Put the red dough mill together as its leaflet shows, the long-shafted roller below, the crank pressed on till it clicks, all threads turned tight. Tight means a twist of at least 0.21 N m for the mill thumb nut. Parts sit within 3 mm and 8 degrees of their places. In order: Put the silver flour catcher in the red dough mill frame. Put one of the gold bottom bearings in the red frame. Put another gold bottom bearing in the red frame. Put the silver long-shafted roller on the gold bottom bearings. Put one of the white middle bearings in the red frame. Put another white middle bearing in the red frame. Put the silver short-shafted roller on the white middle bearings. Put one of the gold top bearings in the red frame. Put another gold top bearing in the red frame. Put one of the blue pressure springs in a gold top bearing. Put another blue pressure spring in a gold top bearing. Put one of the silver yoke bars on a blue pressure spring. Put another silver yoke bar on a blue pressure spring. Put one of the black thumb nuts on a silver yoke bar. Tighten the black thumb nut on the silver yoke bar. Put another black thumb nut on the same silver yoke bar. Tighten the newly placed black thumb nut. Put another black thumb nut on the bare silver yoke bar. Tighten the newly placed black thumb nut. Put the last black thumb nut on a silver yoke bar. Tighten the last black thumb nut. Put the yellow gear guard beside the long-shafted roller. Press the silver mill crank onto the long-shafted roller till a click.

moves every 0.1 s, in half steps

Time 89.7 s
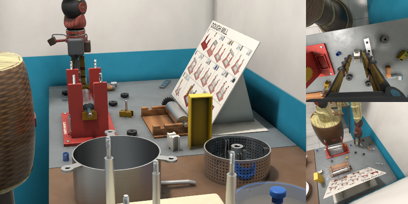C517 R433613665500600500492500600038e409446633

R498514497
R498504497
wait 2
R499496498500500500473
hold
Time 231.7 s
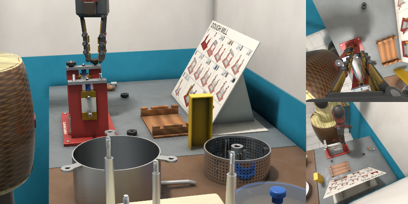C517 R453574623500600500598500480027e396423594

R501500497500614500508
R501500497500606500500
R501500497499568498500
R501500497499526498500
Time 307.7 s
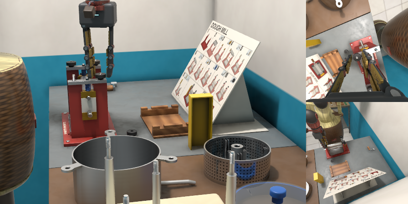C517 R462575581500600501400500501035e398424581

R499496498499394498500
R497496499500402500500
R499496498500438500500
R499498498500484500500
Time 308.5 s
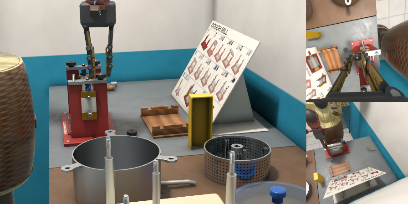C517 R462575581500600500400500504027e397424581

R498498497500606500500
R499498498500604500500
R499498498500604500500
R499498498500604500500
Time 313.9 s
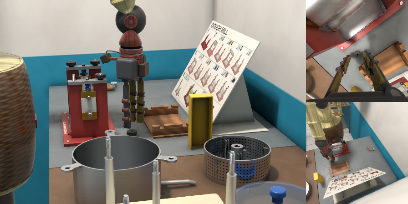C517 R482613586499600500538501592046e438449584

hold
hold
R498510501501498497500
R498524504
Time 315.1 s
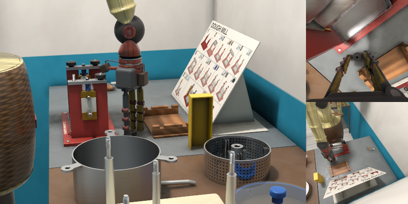C517 R482619587501600500538500593045e441453585

R498498501
hold
hold
hold
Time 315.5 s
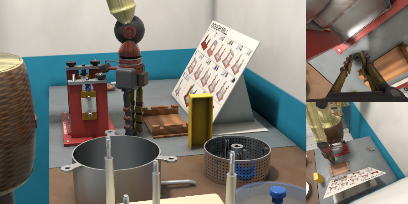C517 R482619587501600500538500593027e441453585

hold
hold
hold
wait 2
R497480499
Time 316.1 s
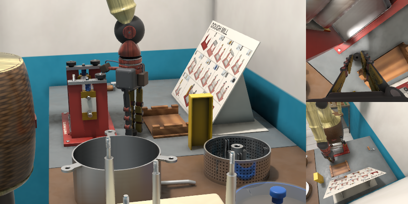C517 R482619587501600500538500593027e441453585

R497460499
R499430498
R497406499
R500390500
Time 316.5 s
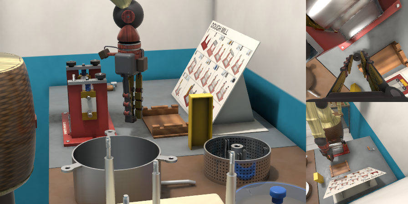C517 R482606587501600500538499593027e432444584

R498388501
R500388500
R497392499501494502500
R492410498501464502500
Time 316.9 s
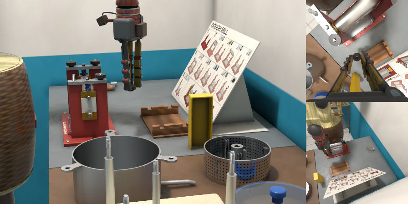C517 R482583587501600500536499593027e417431584

R484432496500432500500
R478452494500418500500
R474462492501414502500
R472470491501414502500
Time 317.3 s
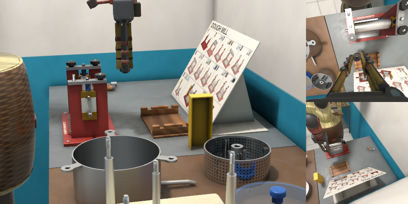C517 R478572586501600501482499598027e406425583

R472474491500414500500
R471476494500414500500
R471478494500414500500
R470482492500414500500
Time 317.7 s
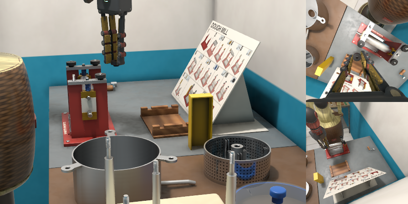C517 R472567585500600501427499568027e399423582

R470484492500414500500
R472484491500414500500
R470486492500414500500
R469486491500414500500
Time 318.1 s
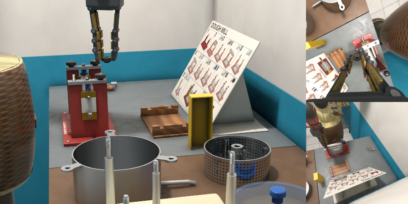C517 R466564583500600501401500511027e392421582

R467488492500414500500
R466488490500414500500
R464490491500414500500
R462490490500414500500
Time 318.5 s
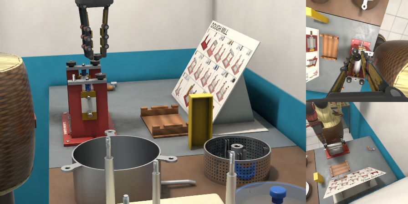C517 R459562581500600501414500449027e385419581

R459492490500414500500
R453494488500414500500
R448500487500420500500
R453518488499450503500
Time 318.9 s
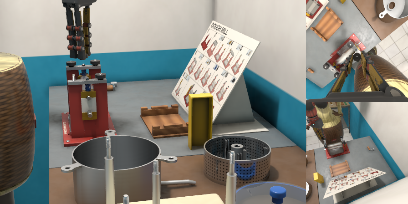C517 R449562579500600500460500408027e375419581

R462534490499480503500
R480536493
R493526497
R499510498
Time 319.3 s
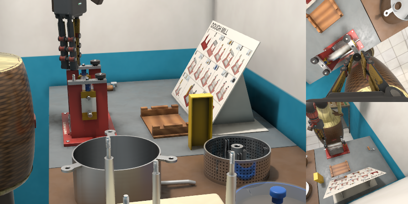C517 R444569578499600500468499405027e378420581

hold
hold
R497498499
hold
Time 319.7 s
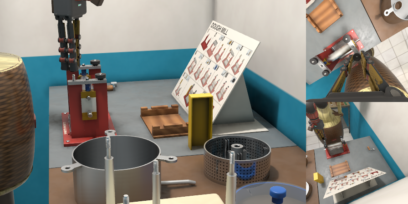C517 R444569578499600499468499405027e378420581

hold
Re490506499
hold
hold
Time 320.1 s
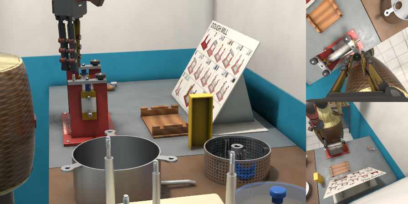C517 R444569578499600499468499405027e378420581

R498498497501502497500
R500502496
R500506496501500497500
R498510497
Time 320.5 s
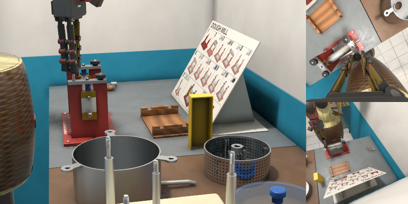C517 R444570578500600500467500405027e378420581

R496514498
R497514499
R499514498
R499512498
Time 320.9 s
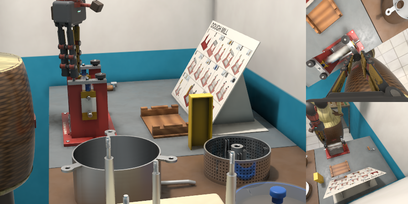C517 R444574578500600500467500405027e381421581

hold
hold
R499500498502546499500
R499500498502592499500
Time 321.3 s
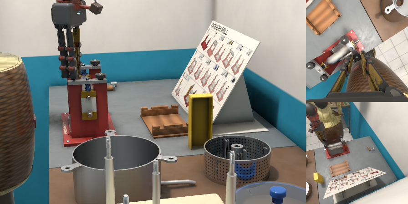C517 R444574578501600500456500410027e382422581

R499500498500612500500
R499500498500614500500
R499500498502614499500
R499500498502614499500
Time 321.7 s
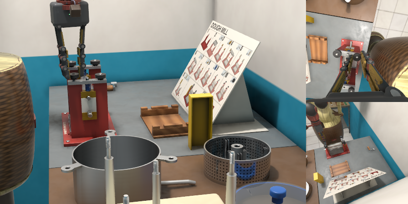C517 R444574578501600500404501471027e382421581

R499500498503614501500
R499500498503614501500
R499500498502612499500
R499500498500612500500
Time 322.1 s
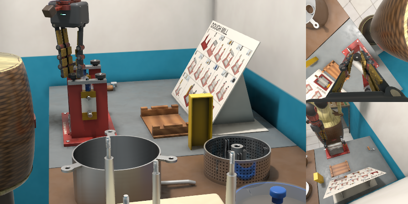C517 R444574578501600500414501551027e382421581

R499500498501614502500
R499500498502614499500
R499500498502614499500
R499500498503614501500
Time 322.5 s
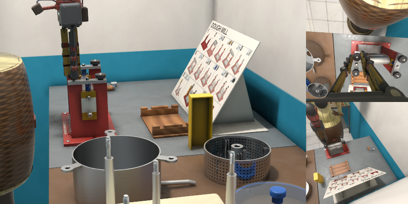C517 R444575578502600500480500598027e382421581

R499500498503614501500
R499500498502614499500
R499498498502612499500
R499498498502612499500
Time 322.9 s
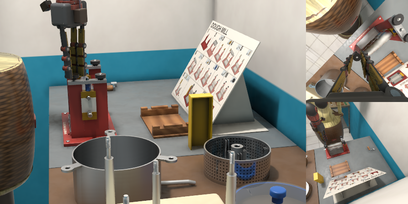C517 R444575578501600500559499581027e382421581

R499498498502614499500
R499498498502614499500
R499498498502612499500
R499498498502612499500
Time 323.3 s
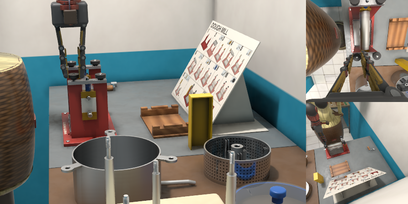C517 R444575578501600499599499510027e382421581

R499498498502612499500
R499498498502612499500
R499498498502612499500
R499498498500612500510
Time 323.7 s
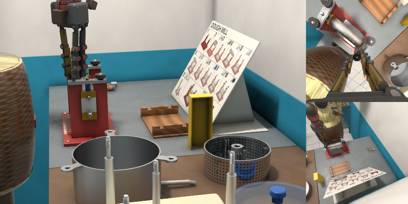C517 R444575578501600500575499434027e382421581

R499498498500612500508
R499498498502604499500
R499498498502566499500
R498498497500526500500
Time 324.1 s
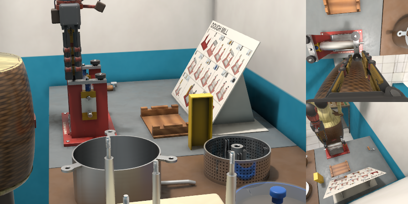C517 R444575577501600500515500401035e383421581

hold
hold
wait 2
R497498499
R497500499500492500500
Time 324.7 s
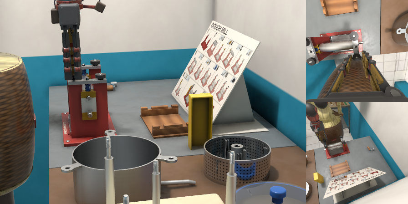C517 R444575577501600500513500401035e383421581

R497500499500454500500
R499498498500412500500
R499498498500390500500
R499498498500388500500
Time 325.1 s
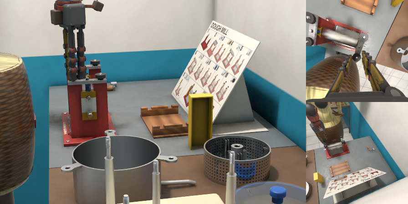C517 R444575577501600500562499422035e383421581

R497498499500388500500
R497498499500386500500
R499498498499386498500
R499498498499388498500
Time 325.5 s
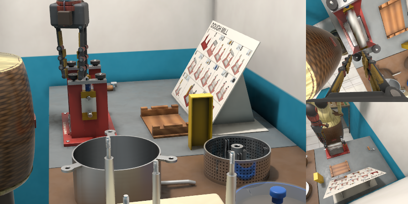C517 R444575577501600499600499494035e383421581

R497496499500388500500
R497496499500388500500
R499498498500388500500
R499498498500386500500
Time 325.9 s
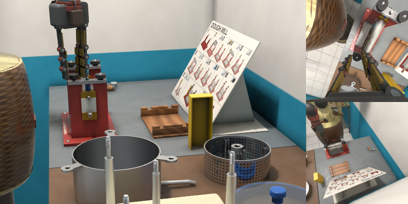C517 R444575577502600500572499569035e383421581

R499498498500386500500
R497498499499388498500
R497498499499388498500
R497496499497388499500
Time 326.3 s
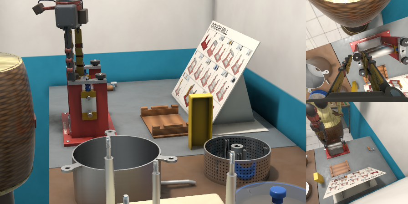C517 R444575578502600501496499600035e383421581

R499496498498388501500
R499498498500386500500
R499498498500386500500
R499498498499388498500
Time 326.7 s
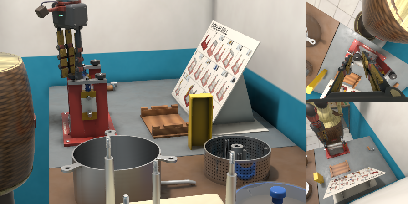C517 R444575577501600501423500564035e383421581

R499498498499388498500
R499498498500388500500
R499496498500386500500
R499496498499386498500
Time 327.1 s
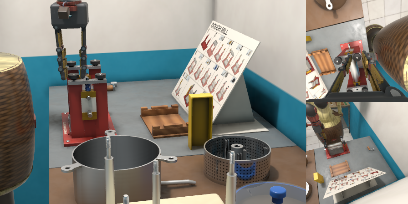C517 R444575577500600501401501486035e383421581

R497498499499388498500
R497498499500388500482
R499498498500388500500
R499498498499396498500
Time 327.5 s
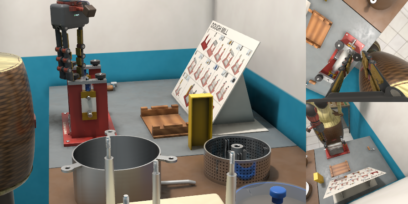C517 R444575577500600500443501418035e383421581

R499498498499434498500
R497496499500482500500
R497496499500542500500
R496496498500588500500
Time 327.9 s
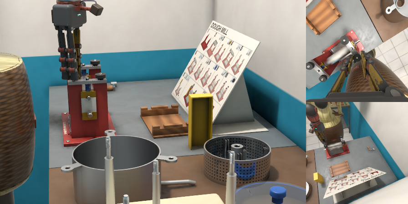C517 R444575577501600500458500409028e383421581

R496496498503610501500
R497496499503614501500
R497496499501616502500
R497496499500614500500
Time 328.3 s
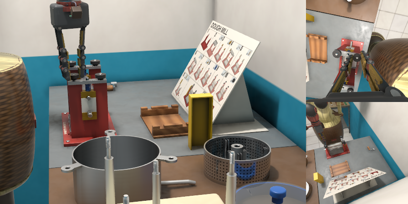C517 R444575577501600500405501469027e383421581

R497496499501614502500
R498496501501612502500
R498496501503612501500
R500496500503614501500
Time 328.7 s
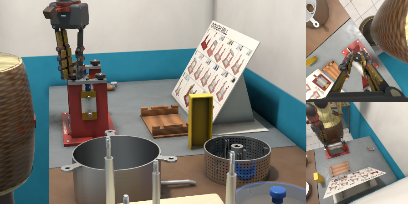C517 R444575577501600500413501550027e383421581

R500496500500614500500
R500496500500612500500
R500496500503612501500
R502496499502614499500
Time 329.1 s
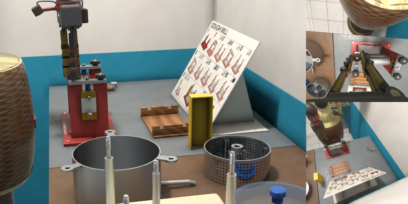C517 R444575577501600500479500598027e383421581

R502496499502614499500
R501496497502612499500
R501496497502612499500
R501496497502614499500
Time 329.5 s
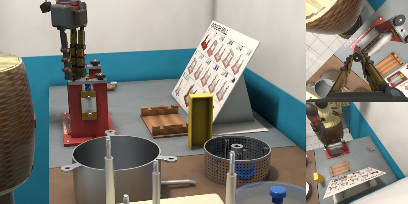C517 R444575578501600499558500581027e384421581

R501496497502614499500
R500494496502612499500
R500494496502612499500
R500494496501614497500
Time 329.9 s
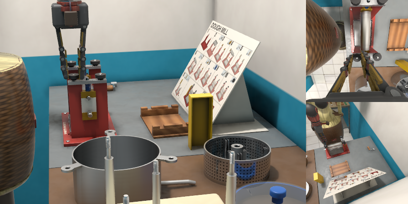C517 R444575578500600500599500512027e384421581

R500494496501614497500
R500494496501612497500
R497494495499612498500
R497494495500614500510
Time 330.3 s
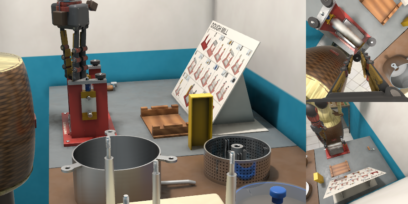C517 R444576578501600500575500434027e384421581

R497494495500614500508
R497494495500606500500
R496494498500566500500
R496494498500524500500
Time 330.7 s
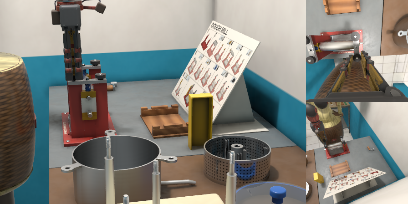C517 R444575578501600500515500401030e384421581

hold
hold
hold
hold
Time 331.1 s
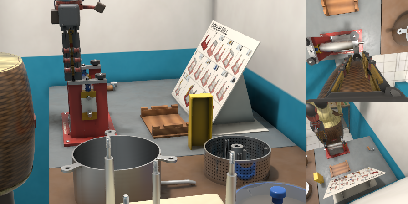C517 R444575577501600500513500401035e384421581

hold
R496498498500454500500
R499498498499408498500
R499498498499388498500
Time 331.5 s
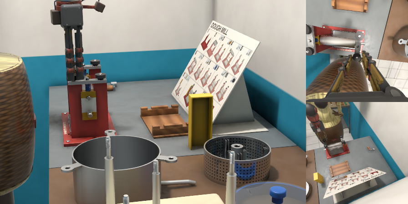C517 R444575577501600500545500411035e384421581

R497496499500388500500
R497498499498388501500
R499498498499388498500
R499498498500386500500
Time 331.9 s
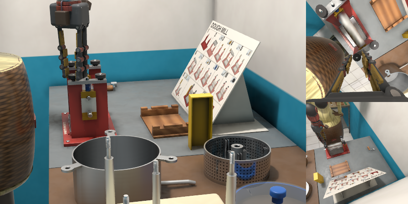C517 R444575577501600500596499473035e383421581

R497496499500386500500
R499498498500388500500
R499498498499388498500
R499498498499388498500
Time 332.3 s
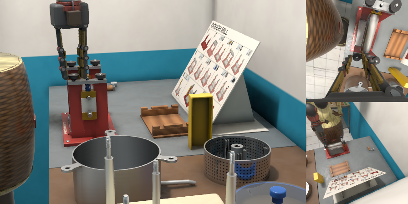C517 R444575577502600500585499553035e383421581

R497496499500388500500
R497496499498388501500
R499498498500386500500
R499498498500386500500
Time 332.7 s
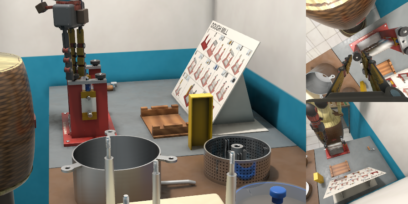C517 R444575578501600500517499599035e383421581

R498498497499388498500
R497498499499388498500
R497498499500388500500
R499498498500386500500
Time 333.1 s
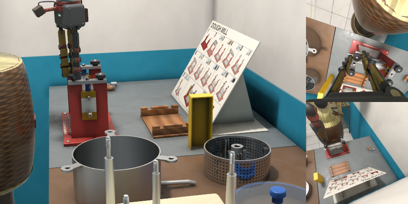C517 R444575577501600501439500579035e383421581

R499498498499386498500
R499496498499388498500
R497496499499388498500
R497498499499388498500
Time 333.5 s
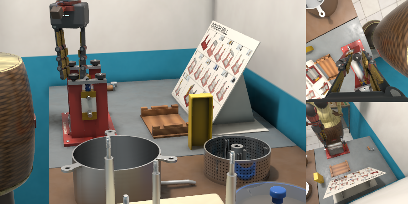C517 R444575577501600501400501507035e383421581

R497498499498386501500
R499498498498386501500
R499498498500388500482
R499498498501388497500
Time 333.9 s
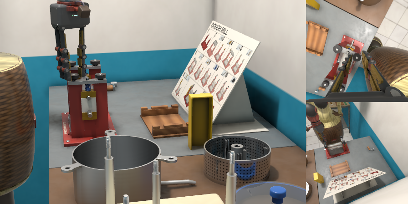C517 R444575577500600500428500431035e384421581

R499496498499396498500
R497496499500434500500
R497498499500482500500
R498498497500542500500
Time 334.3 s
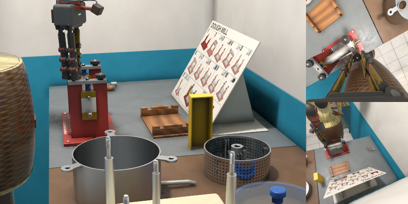C517 R444575578501600500469500405028e383421581

R498498497500590500500
R498498497501610502500
R496498498501614502500
R496498498500614500500
